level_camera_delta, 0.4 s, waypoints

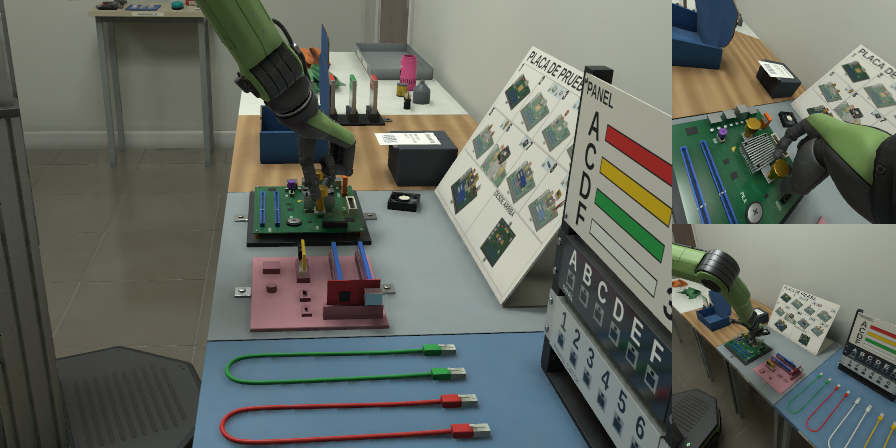R -14 402 1096, -3 100 1, 82 2 58, 10, tips 2 28 124, 28 63 125, 6 44 73, -10 41 65. Base. Camera 1273, 1 39 92, 100 -2 0

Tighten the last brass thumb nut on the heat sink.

R500500500500500500494t498505500i503495500m500500499r500500499 B500500500
